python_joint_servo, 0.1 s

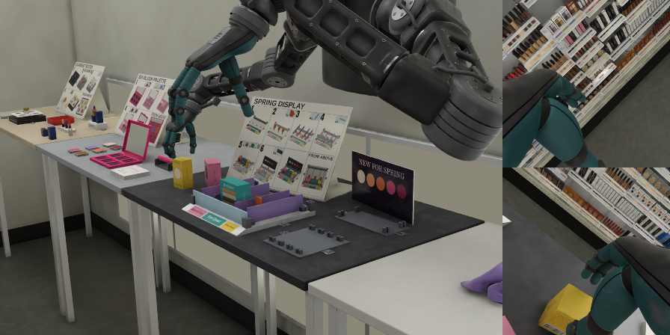R joints 162 122 -142 44 95 -74 -87, 264 -787 120, -1 0 -100, 94 34 0, 62, tips 15 8 125, 23 85 126, 6 85 126, -10 41 67. L joints 33 61 -11 132 58 -98 42, 460 302 433, 0 0 -100, -100 0 0, 96, tips 15 12 123, 21 -106 124, 4 -106 125, -12 -107 122. Torso joints 531. Base. Camera 750 1330 617, -31 -92 -25, -94 33 -4
right.servo_j([2.821, 2.128, -2.486, 0.769, 1.665, -1.299, -1.521])
right.gripper.move(0.062)
right.move_thumb(0.015, 0.008, 0.125)
right.move_index(0.023, 0.085, 0.126)
right.move_middle(0.006, 0.085, 0.126)
right.move_ring(-0.010, 0.041, 0.067)
left.servo_j([0.568, 1.071, -0.199, 2.305, 1.016, -1.707, 0.727])
left.gripper.move(0.096)
left.move_thumb(0.015, 0.012, 0.123)
left.move_index(0.021, -0.106, 0.124)
left.move_middle(0.004, -0.106, 0.125)
left.move_ring(-0.012, -0.107, 0.122)
torso.move(0.531)
base.move(0.000, 0.000, 0.000)

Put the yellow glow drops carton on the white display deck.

right.servo_j([2.871, 2.124, -2.523, 0.717, 1.661, -1.297, -1.552])
left.servo_j([0.570, 1.071, -0.200, 2.305, 1.016, -1.707, 0.727])
